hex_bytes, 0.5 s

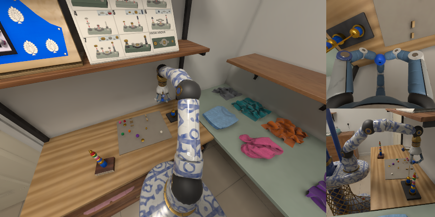R -5 553 658, 0 100 1, -90 -1 43, 20, tips 0 -20 132, 15 9 132, -15 9 132. Base. Camera 1501, 0 69 72, 100 0 0

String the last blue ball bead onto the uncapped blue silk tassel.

700456636800800800F628008008008008008007FE7EF802800800800
